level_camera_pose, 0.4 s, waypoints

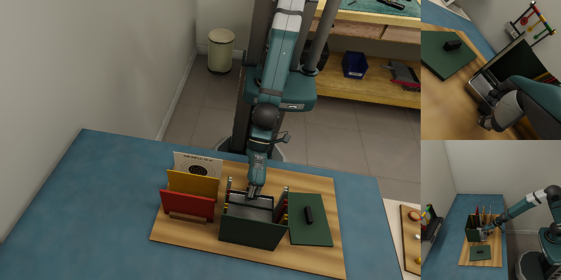R 148 723 418, -11 99 -5, -13 -6 -99, 33, tips 15 23 125, 24 70 126, 5 71 125. Base. Camera 757, 2 76 65, 100 -3 0
R537681354489599495487494401033t500500500i500500500m500500500 B500500500

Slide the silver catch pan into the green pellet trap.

R537673355489599495487494401031t500501500m500499500
